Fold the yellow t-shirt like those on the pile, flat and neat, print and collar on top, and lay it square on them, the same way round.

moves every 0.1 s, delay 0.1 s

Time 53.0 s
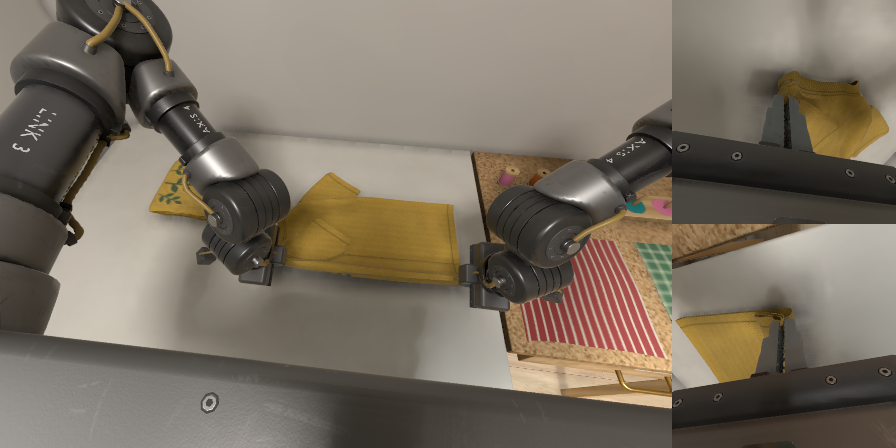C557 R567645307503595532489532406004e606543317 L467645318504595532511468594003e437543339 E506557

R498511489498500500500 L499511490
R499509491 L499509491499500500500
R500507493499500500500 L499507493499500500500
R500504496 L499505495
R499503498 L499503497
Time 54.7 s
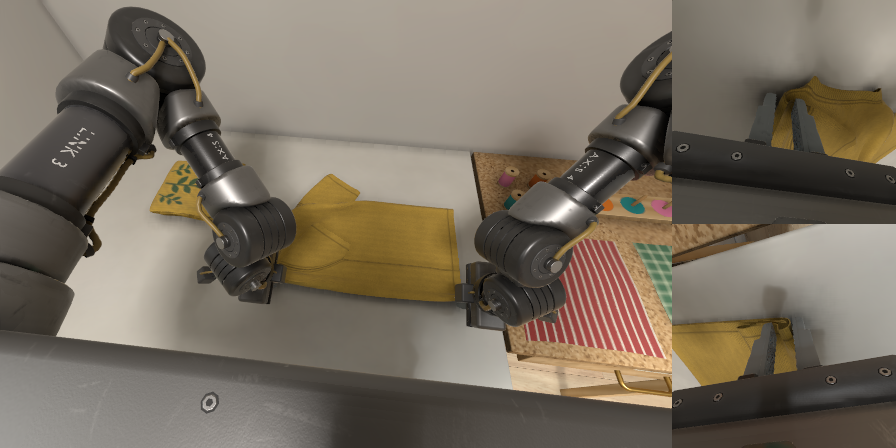C557 R567651301503595530489530405026e595545321 L467651312503596529511470595026e444551339 E506557

L500500497
hold
L500500499
hold
hold
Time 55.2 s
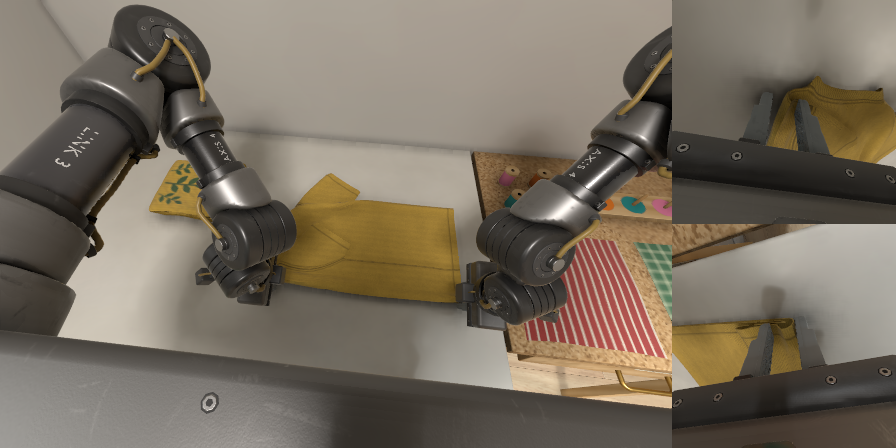C557 R567650301503596529489529405026e594543321 L467650311503596529511470595026e445550339 E506557

hold
R500499500 L500498500499500500500
R500497500499500500500 L500496500
R500494501498500500500e503488498 L499493501498500500500
R500491501496500500503e505480496 L500491501496500500503
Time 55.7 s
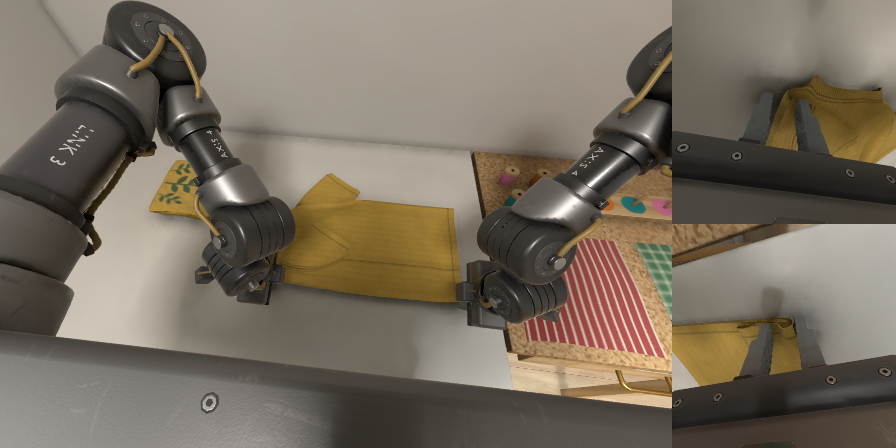C557 R567649301503596528489528405026e595542321 L467649311503596528511471595026e445549339 E506557

R500487502495500501500e508473493 L500487501495500501500
R499483502494500501505 L500484502494500501504
R500479504494500501500e519472487 L501480504493500501500
R501478506493500501500e527477483 L502478507493500501500
R502475511493500501500e535481479 L505475513494500500500
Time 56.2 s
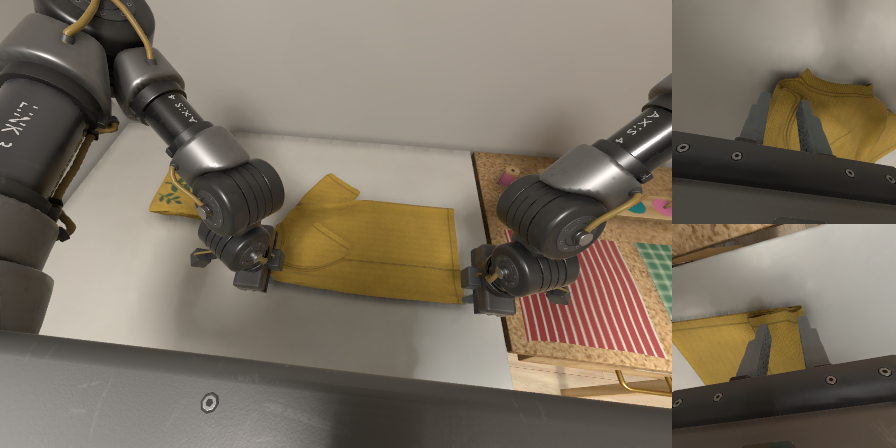C557 R567641302502598519489519402031e599529317 L467641313502598519511481598030e434540339 E506557

R502473517494500501503e535486478 L508473519494500500503
R503474523495500501500e532491479 L511474525494500501500
R503476527495500500500e527497483 L513476529495500501500
R503480528495500500500e521505488 L514480532495500500500
R504485529495500500500e515506492 L514485533495500500500
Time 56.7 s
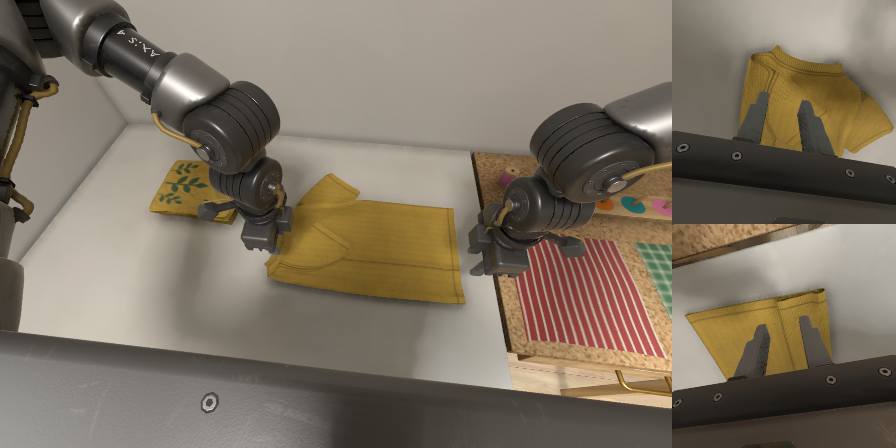C557 R568629313501600509489509401034e616523307 L472628324501600509512491599033e424527335 E506557

R503491528496500501500e506502496 L514491533
R503494528 L514495533498500500500
R503496527499500500500 L515496533
R503497528 L515497534499500500500e515500502
R503497529499500500500 L516497536499500501500e520499502
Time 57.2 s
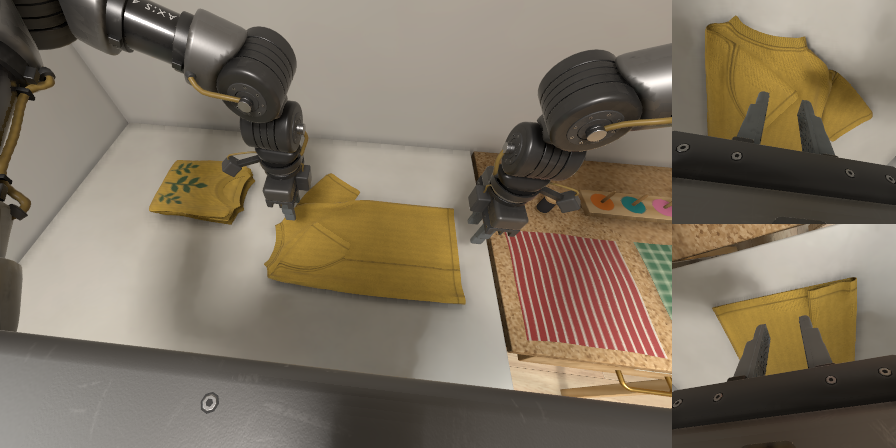C557 R570625327500600503489503401034e619524305 L479624341501600504512496599033e425525335 E506557

R503497529499500500500 L517497538499500501500e522501502
R503498528499500500500 L516498537499499500500e522503502
R502499526499500500500 L515499535499499500500
R502499523 L514499531
R502499520499500500500 L512499526500500500500
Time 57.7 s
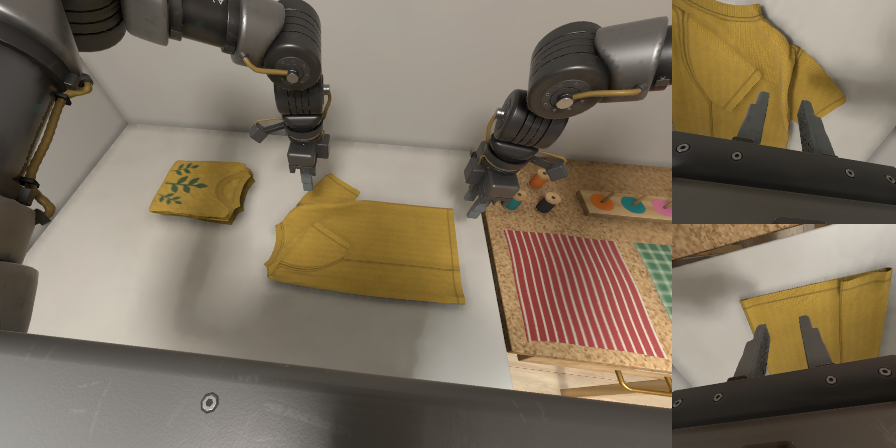C557 R571624341500600501489501401034e615524308 L487623359500600501511499599033e436526336 E506557

R502499516 L510499521
R501500512 L507500517500500500500
R500500509 L505500512
R500500506 L503500507
L502500503
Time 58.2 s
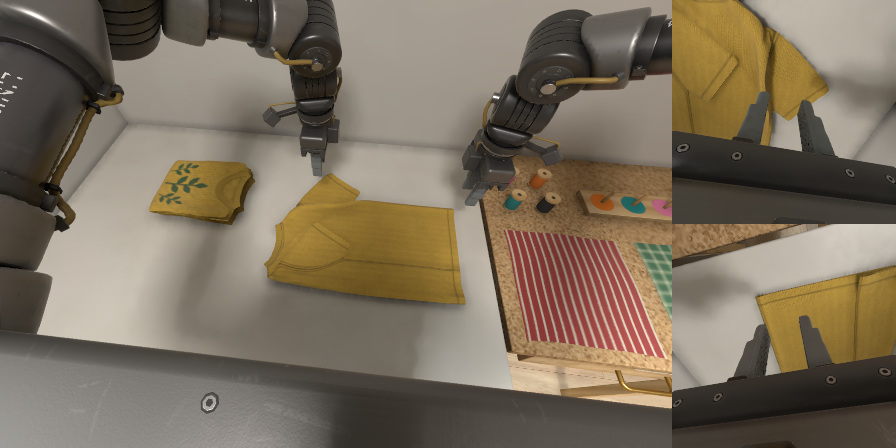C557 R572624348500600500489500401034e612525310 L491623368500600500511500599033e444528336 E506557

L501500501500500500500
L500499500
hold
hold
R500502501 L500502502
R500504502 L502505505
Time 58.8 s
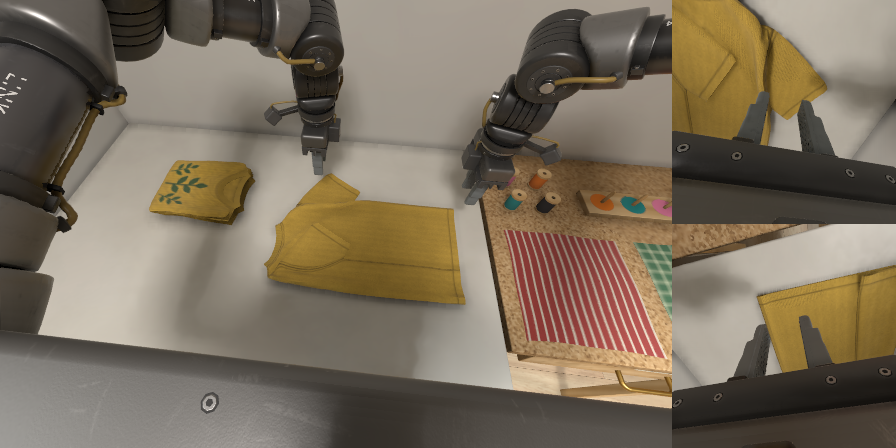C557 R572624348500600500489500401034e611525310 L491623369500600500511500599033e445528336 E506557

R500509504 L503510510
R500514505 L505514514
R501519506 L506519516
R501522507 L506522517
R501523507500501500500 L505524516
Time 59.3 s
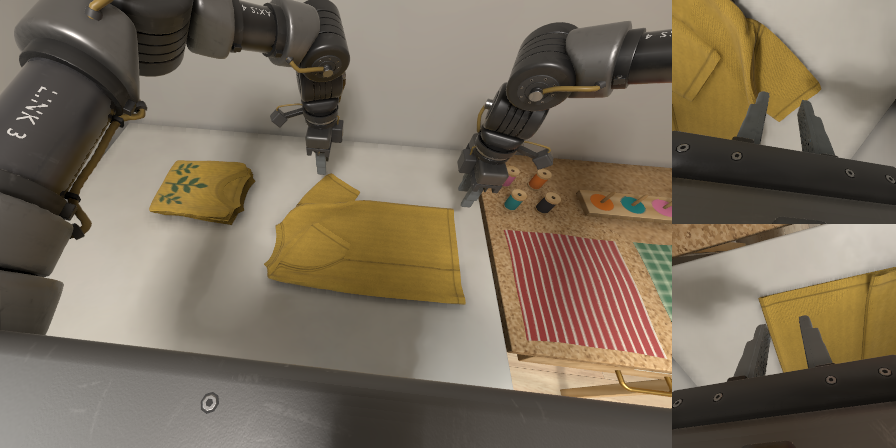C557 R572629350500600500489500401034e610529312 L493629374500600500511500599033e450534337 E506557

R500523506e494514506 L505524515
R500522504e495513505 L504523511
R500521503e494512505 L503522509
R501520502e496514504 L502520506500500499500
R500519502 L502519505e507523499
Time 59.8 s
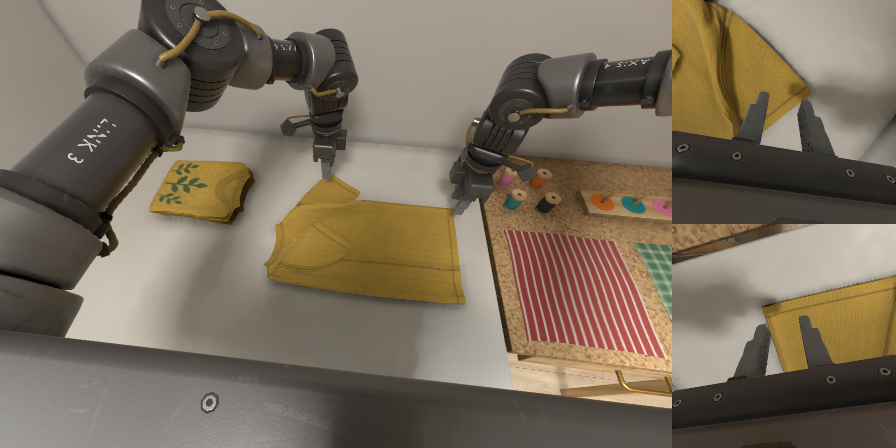C557 R572641353500600500488500401034e607537315 L495640381500600500511500599033e459545336 E506557

R500517502 L501517503e506523500
R500515501 L501516502
R500514501 L500513502
R500512500e499515501 L500511501
R500509500e501513500 L500509500
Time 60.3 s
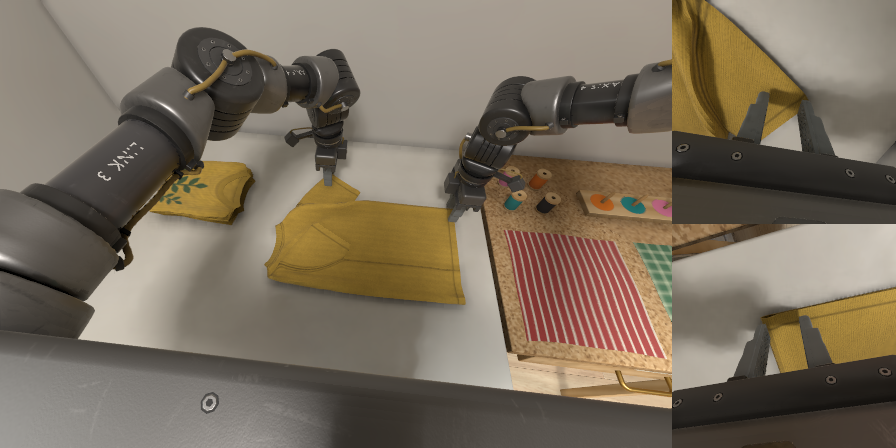C557 R572649354500600500488500401034e606543317 L496649383500600500511500599033e463555335 E506557

R500507500e504512499 L500508500
R500505500 L500505501
L500503500
R500501500
hold
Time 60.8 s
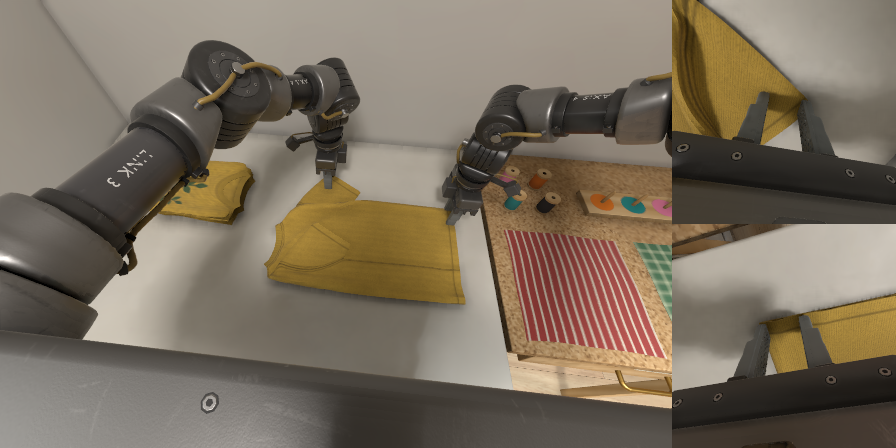C557 R572652354500600500488500401034e606548317 L496652383500600500511500599033e464558335 E506557

hold
hold
R500501500500500500495 L500502500500500500496
hold
hold
hold
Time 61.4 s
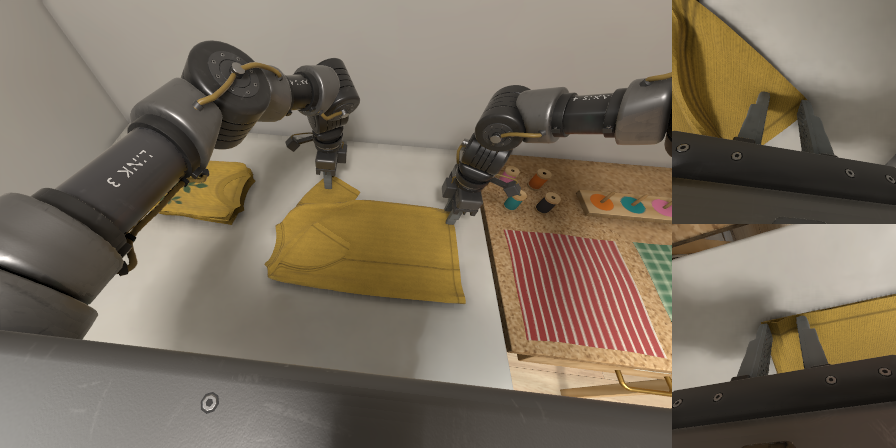C557 R572653354500600500488500401029e607548317 L496652383501600500511500599029e464558335 E506557

hold
hold
R500501500500500500496 L500502500500500500495
hold
hold
hold
